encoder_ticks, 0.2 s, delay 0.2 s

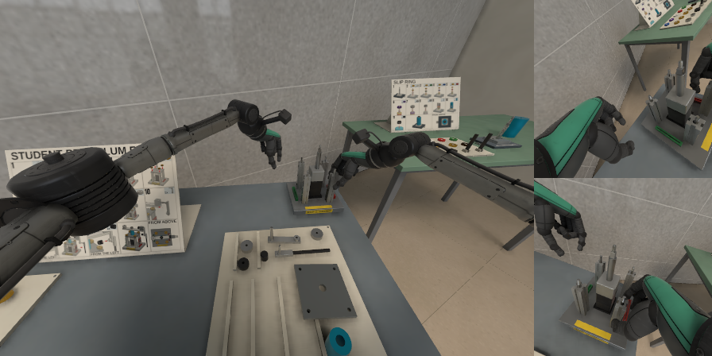R joints 85 44 -66 81 78 -54 31, 684 -146 869, -3 41 -91, 99 15 3, 20, tips 16 23 125, 15 71 126, 6 44 71, -10 40 64, -21 39 57. L joints 104 18 -83 53 81 -57 23, 739 41 902, -4 -17 -98, -96 29 -1, 19, tips 15 -23 124, 15 -71 125, 6 -43 74, -10 -40 66, -22 -39 59. Torso joints 153. Base. Head 6 21. Camera 204 10 1208, 81 10 -57, 10 -99 -3
3019,2552,1303,2969,2936,1437,2397,20,16,23,125,15,71,126,6,44,71,-10,40,64,-21,39,57,3229,2252,1109,2654,2975,1398,2307,19,15,-23,124,15,-71,125,6,-43,74,-10,-40,66,-22,-39,59,153,0,0,2048,2118,2284

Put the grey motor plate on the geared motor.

3041,2555,1293,2969,2948,1429,2401,20,15,23,125,15,71,126,7,44,74,-10,40,66,-21,39,59,3229,2252,1109,2655,2975,1399,2307,19,15,-23,124,15,-70,125,6,-43,74,-10,-40,65,-21,-39,59,153,0,0,2048,2118,2284
